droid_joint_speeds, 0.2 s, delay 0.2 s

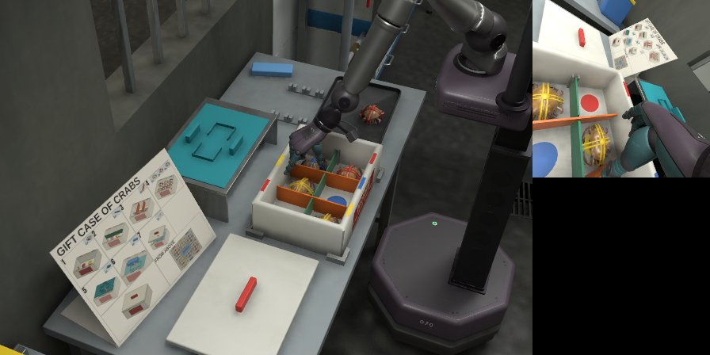R joints -46 52 3 98 38 -11 -42, 443 418 125, 8 -6 -99, 68 73 1, 64, tips 15 -8 124, 15 99 126, 6 43 70, -10 41 61, -21 39 55. Torso joints 825. Base. Camera -12 1779 1429, 28 -67 -69, -92 -39 0

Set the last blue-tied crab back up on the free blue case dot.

[1.36, -0.16, 1.01, 0.47, -1.01, -0.08, -0.25, 0.31, 0.000, 0.000, 0.000, 0.000, 0.000, 0.000, 0.000, 0.000, 0.000, 0.000, 0.000, 0.000, 0.000, 0.000, 0.000, 0.000, 0.000, 0.000, 0.00]
